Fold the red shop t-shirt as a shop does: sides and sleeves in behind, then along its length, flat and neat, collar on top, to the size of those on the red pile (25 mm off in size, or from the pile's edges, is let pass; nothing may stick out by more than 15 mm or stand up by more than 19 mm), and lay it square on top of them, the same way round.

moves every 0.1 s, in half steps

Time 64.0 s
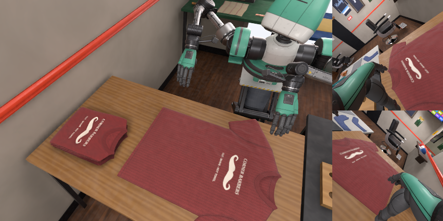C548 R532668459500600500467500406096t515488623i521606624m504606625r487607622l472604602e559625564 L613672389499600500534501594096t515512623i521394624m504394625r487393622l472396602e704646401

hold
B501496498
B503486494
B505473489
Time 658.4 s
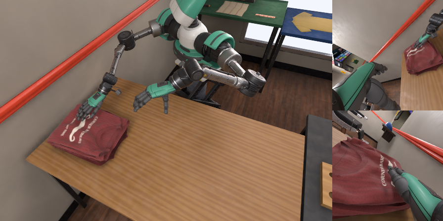C548 R403721449485598485431479431030t555604574i527643597m504653601r483645597l460623585e441670558 L488649390471592474595530499096t515512623i521394624m504394625r487393622l472396602e593652426

R486480478504500495500
R480482470506500494500
R480484470506500494500
R483490475505500497500
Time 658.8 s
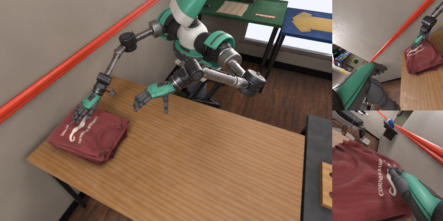C548 R399718444489599488430484430030t555604574i527643597m504653601r483645597l460623585e445668549 L488649390471592474595530499096t515512623i521394624m504394625r487393622l472396602e593652426

R490500485503500498500
R496508493
R499518498
R500524500502500499500
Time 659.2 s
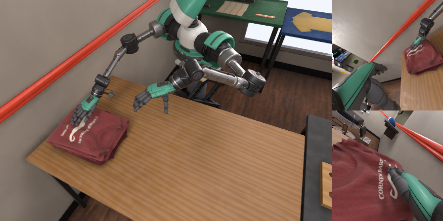C548 R398720442490599490430486430030t555604574i527643597m504653601r483645597l460623585e448669544 L488649390471592474595530499096t515512623i521394624m504394625r487393622l472396602e593652426

R500528500
R500524500
R500514500
hold
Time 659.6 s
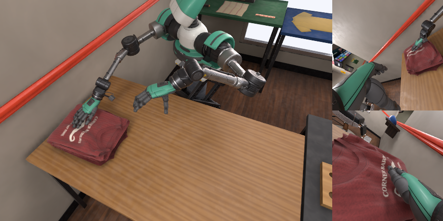C548 R398725442491599490430486430030t555604574i527643597m504653601r483645597l460623585e449671543 L488649390471592474595530499096t515512623i521394624m504394625r487393622l472396602e593652426

hold
R501504502
R500510500
R500512500
R500510500
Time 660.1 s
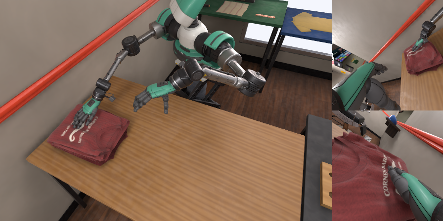C548 R398726442491599490430486430030t555604574i527643597m504653601r483645597l460623585e449672543 L488649390471592474595530499096t515512623i521394624m504394625r487393622l472396602e593652426

R500508500
R501508502m500500501
R501510502
R500510500
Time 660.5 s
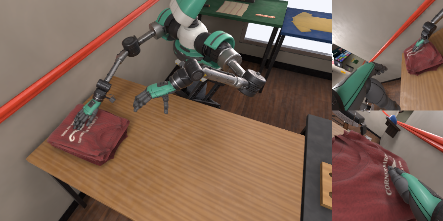C548 R398728442490599490430486430030t555604574i527643597m504654601r483645597l460623585e450672543 L488649390471592474595530499096t515512623i521394624m504394625r487393622l472396602e593652426

R500510500
R501510502m500498502
R501512502
R500512500
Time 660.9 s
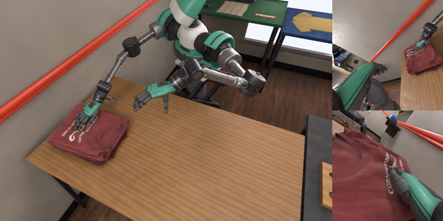C548 R398730442490599490430486430030t555604574i527644597m504654601r483645597l460623585e450673543 L488649390471592474595530499096t515512623i521394624m504394625r487393622l472396602e593652426

hold
Rm500498503
hold
Rm500497503
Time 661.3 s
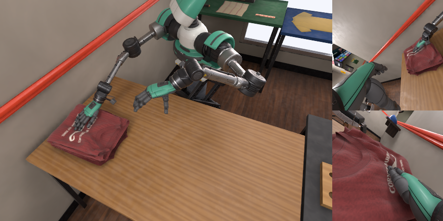C548 R398731442490599490430485430030t555604574i527644597m504654601r483645597l460623585e450674542 L488649390471592474595530499096t515512623i521394624m504394625r487393622l472396602e593652426

Rm500497503
hold
Ri500499500
hold
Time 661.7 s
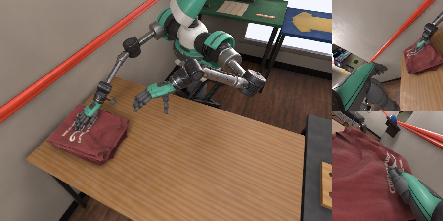C548 R398731442490599490430486430030t555604574i527643597m504654601r483645597l460623585e450674542 L488649390471592474595530499096t515512623i521394624m504394625r487393622l472396602e593652426

Rm500497503
R502502503
R503502505
R504504507i500500501
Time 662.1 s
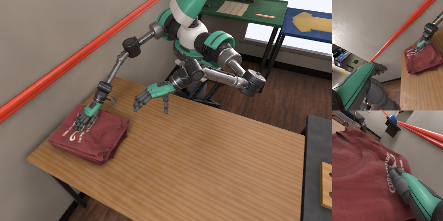C548 R398731442490599490430486430030t555604574i527643596m505653602r483645597l460623585e450674543 L488649390471592474595530499096t515512623i521394624m504394625r487393622l472396602e593652426

R506502508
R506502508
R504502507
R506504506i500499501m499497504
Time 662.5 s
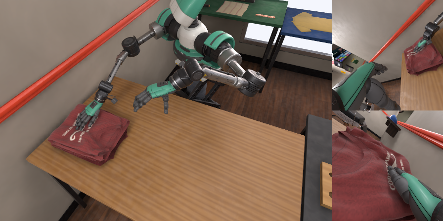C548 R399731443490599490430486430030t555604574i527644597m505654601r483645597l460623585e448674545 L488649390471592474595530499096t515512623i521394624m504394625r487393622l472396602e593652426

R504502507
R506502508
R506502508
R506504506
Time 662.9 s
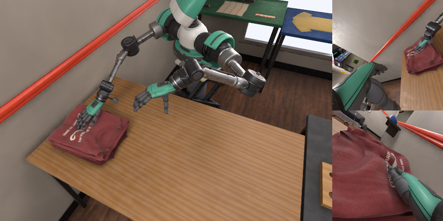C548 R400732445490599490430486430030t555604574i527643597m504654602r483645597l460623585e447674547 L488649390471592474595530499096t515512623i521394624m504394625r487393622l472396602e593652426

R504504507
R504504507
R506502508m500497503
R506502506
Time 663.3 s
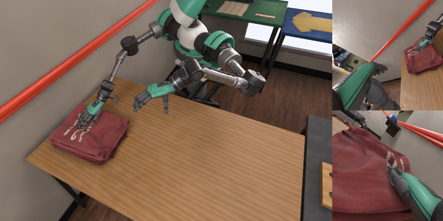C548 R401732446490599490430486430029t555604574i527643597m504653603r483645597l460623585e446675549 L488649390471592474595530499096t515512623i521394624m504394625r487393622l472396602e593652426

R506502506
R504504507
R506502508
R506502508l501500500
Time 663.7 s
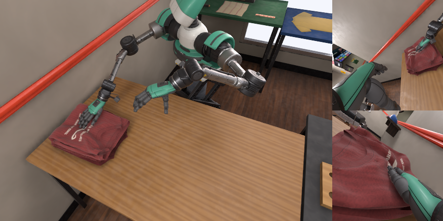C548 R402732447490599490430486430029t555604574i527643597m504653603r483645597l460623585e445675551 L488649390471592474595530499096t515512623i521394624m504394625r487393622l472396602e593652426

R504502507m501498502
R503504505
Rm500499501
hold
R500502500l499500501
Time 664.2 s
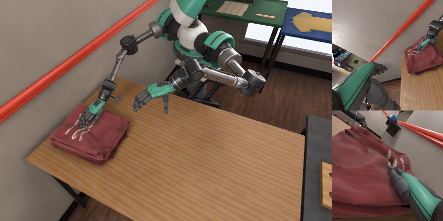C548 R403733448490599490430486430030t555604574i527644597m505653602r483645597l461623585e445675552 L488649390471592474595530499096t515512623i521394624m504394625r487393622l472396602e593652426

hold
hold
Rl499500500
Rl499501499
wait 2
Rl500500499
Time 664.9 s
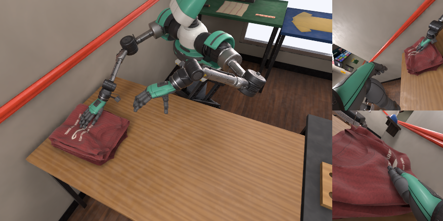C548 R403733448490599490430486430030t555604574i527644597m504653602r483645597l460624584e445675552 L488649390471592474595530499096t515512623i521394624m504394625r487393622l472396602e593652426

Rl500500499
Rm500499502l500500498
Rl500500498
R500496500500500500500l500500498
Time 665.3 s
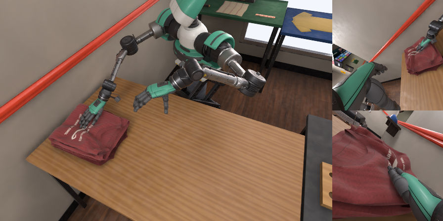C548 R403733448490599490430486430030t555604574i527643597m505654602r483645597l460622587e445675552 L488649390471592474595530499096t515512623i521394624m504394625r487393622l472396602e593652426

R500488500m500499501l499501497
R501480502502502499500l499502495
R501472502i501499501l499503493
R500466500501500497500i501500500l500502497
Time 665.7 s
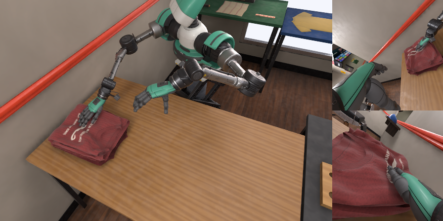C548 R403729448490599491430487430029t555604574i527643597m505653603r483645597l460624584e444674552 L488649390471592474595530499096t515512623i521394624m504394625r487393622l472396602e593652426

R499462498i500501500m500500499
R500462500l500499502
R500462500m500501499l500499502
R503462501i500500499
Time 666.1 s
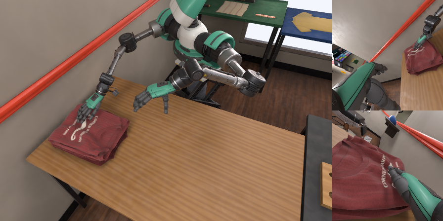C548 R403721448491599491430487430030t555604574i527644597m505654602r483645597l460623585e443671553 L488649390471592474595530499096t515512623i521394624m504394625r487393622l472396602e593652426

R505462504498500501500i500499500
R506462508
R509462513498500504500
R515464516496500505500i500501500e485482529
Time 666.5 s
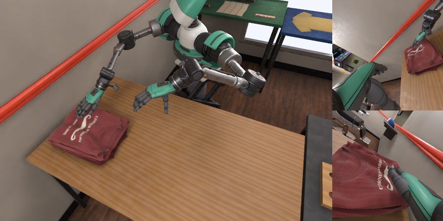C548 R404713450489599489430484430030t555604574i527643597m505654602r483645597l460623585e441668556 L488649390471592474595530499096t515512623i521394624m504394625r487393622l472396602e593652426

R519466521496500505500
R521468524495500503500
R522470526495500503500
R522474526494500506500
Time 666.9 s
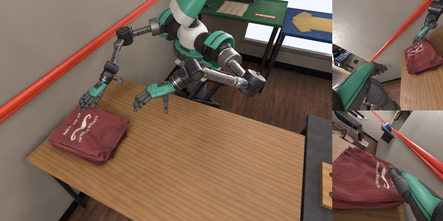C548 R409707455486598485431479431030t555604574i527644597m505654602r483645597l460623585e438666564 L488649390471592474595530499096t515512623i521394624m504394625r487393622l472396602e593652426

R524478525494500506500
R521480524496500505500
R519482521495500503500
R517486518495500503500
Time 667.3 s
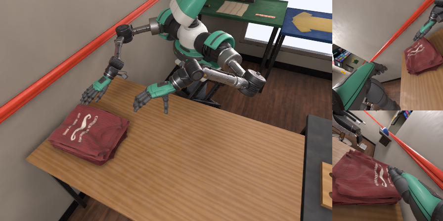C548 R413703460482596481432474432030t555604574i527644597m505654602r483645597l460623585e436665570 L488649390471592474595530499096t515512623i521394624m504394625r487393622l472396602e593652426

R509494511
hold
hold
hold
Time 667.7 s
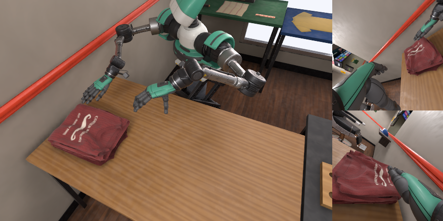C548 R413702460481596481432473432030t555604574i527644597m505654602r483645597l460623585e436665572 L488649390471592474595530499096t515512623i521394624m504394625r487393622l472396602e593652426

hold
hold
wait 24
R485510496499498503500
R467522490498498504500e501504494
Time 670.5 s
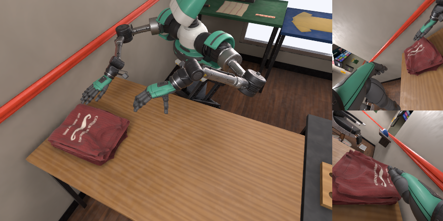C548 R411704460480596480433472432030t555604574i527644597m505654602r483645597l460623585e436666572 L488649390471592474595530499096t515512623i521394624m504394625r487393622l472396602e593652426

R454534485496496505500e502508492
R446536483494494506500
R440542482494492506500
R435544485492492506500
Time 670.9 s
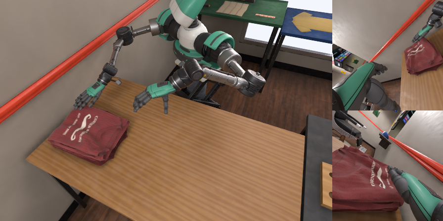C548 R399712456478595476437468430030t555604574i527644597m505654602r483645597l460623585e437668569 L488649390471592474595530499096t515512623i521394624m504394625r487393622l472396602e593652426

R433546486492490506500
R432544485493490507500
R435542485493490507500
R440542489492488506500
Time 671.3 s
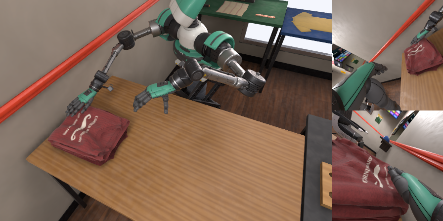C548 R386720452476592470444461427030t555604574i527644597m505654602r483645597l460623585e439673564 L488649390471592474595530499096t515512623i521394624m504394625r487393622l472396602e593652426

R448536494492488506500
R456526495493492504500
R474514498495496503500
hold
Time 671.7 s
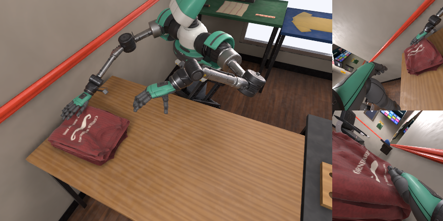C548 R378725451476590464449457426030t555604574i527644597m505654602r483645597l460623585e441674559 L488649390471592474595530499096t515512623i521394624m504394625r487393622l472396602e593652426

hold
R500498500
hold
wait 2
R500502500
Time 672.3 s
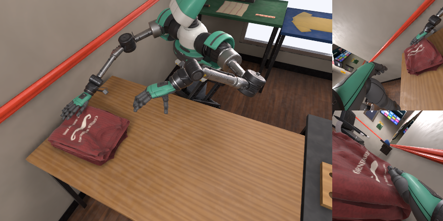C548 R378725451475590464449457426030t555604574i527644597m505654602r483645597l460623585e441675559 L488649390471592474595530499096t515512623i521394624m504394625r487393622l472396602e593652426

R500508500
R500512500
R500512500e503498493
R501510502
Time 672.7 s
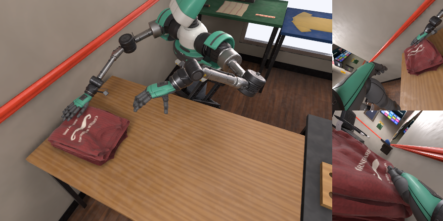C548 R378727451475590464449457426030t555604574i527644597m505654602r483645597l460623585e442675558 L488649390471592474595530499096t515512623i521394624m504394625r487393622l472396602e593652426

R501508502
R501510502
R500510500
R500510500
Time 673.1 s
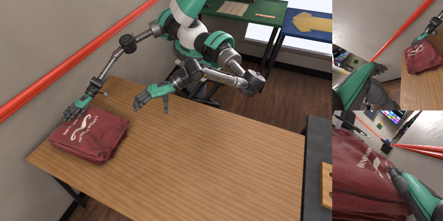C548 R378730451475590464448457426030t555604574i527644597m505654602r483645597l460623585e442676557 L488649390471592474595530499096t515512623i521394624m504394625r487393622l472396602e593652426

R502510499
R500510500
R500510500
R500510500
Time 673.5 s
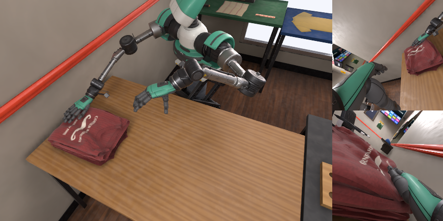C548 R378732451475590464449457426030t555604574i527644597m505654602r483645597l460623585e443677556 L488649390471592474595530499096t515512623i521394624m504394625r487393622l472396602e593652426

R500510500
R501510502
R501512502
R500512500
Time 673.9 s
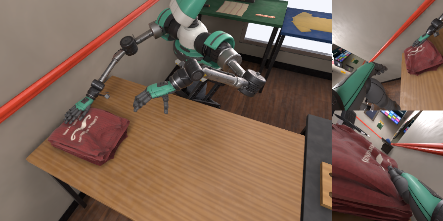C548 R378734451475590464448457426030t555604574i527644597m505654602r483645597l460623585e444678555 L488649390471592474595530499096t515512623i521394624m504394625r487393622l472396602e593652426

R500512500
R500510500
R500510500t500500501
R500510500
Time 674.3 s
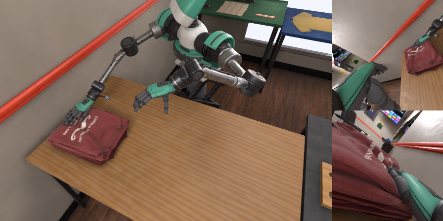C548 R378736451475590464448457426030t556604574i527644597m505654602r483645597l460623585e445679554 L488649390471592474595530499096t515512623i521394624m504394625r487393622l472396602e593652426

R500512500
R498514501
R499514503 L500500500
R501514502
